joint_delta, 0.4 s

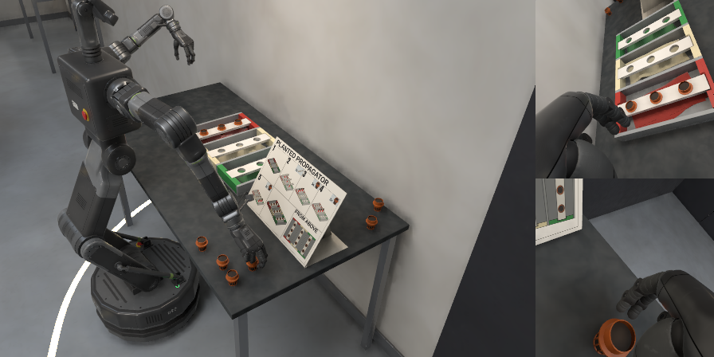R joints 21 102 -93 89 21 -25 141, 116 -736 45, 0 0 -100, 17 -98 0, 52, tips 15 13 124, 24 80 126, 7 81 125, -10 41 66, -21 39 60. L joints 66 41 -31 70 89 -103 -55, 522 294 334, -1 0 -100, -20 98 0, 72, tips 15 -3 124, 24 -90 126, 6 -90 125, -10 -40 66, -21 -39 60. Torso joints 391. Base. Camera -545 -1579 1157, 53 61 -59, 76 -65 1

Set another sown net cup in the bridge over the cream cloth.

R500498501501500496500499t500500500i500500500r500501499l501500499 L500500500500500500500499t500500500i500499500m500499500r500500500l500500500 B500500500
